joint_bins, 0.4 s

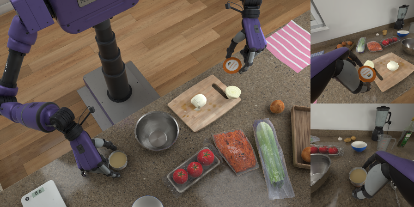R joints 25 47 -22 116 38 -67 69, 791 -368 938, 20 49 -85, 93 -37 0, 78, tips 26 10 218, 26 153 219, 11 76 129, -17 70 114, -38 69 102. L joints 48 72 -41 111 84 -56 35, 729 438 1058, -4 -44 -90, -99 10 -1, 58, tips 27 -25 218, 26 -140 219, 11 -79 109, -18 -75 98, -39 -73 89. Torso joints 503. Camera 1431 -453 2400, -47 25 -85, 55 83 -6

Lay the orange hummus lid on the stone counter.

128 128 128 127 128 129 128 119 128 128 128 128 128 128 128 128 128 128 128 128 128 127 129 110 141 122 116 141 155 101 65 128 128 128 128 128 128 128 128 128 128 128 128 128 128 128 129
